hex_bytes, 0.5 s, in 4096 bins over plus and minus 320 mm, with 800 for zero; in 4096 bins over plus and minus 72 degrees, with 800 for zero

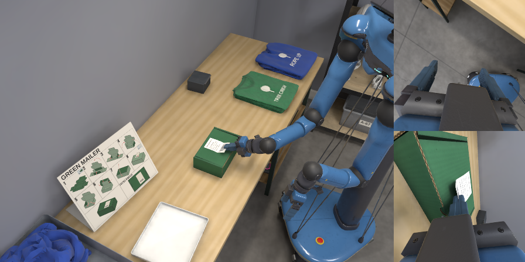R 160 1354 1283, -79 47 40, -42 -88 21, 0. L 384 1323 903, -31 94 -13, 9 16 98, 94. Base. Camera 2230, 0 70 72, 100 -1 0

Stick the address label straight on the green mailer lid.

7FE8017B6800800800D58800800800800800800000800800800
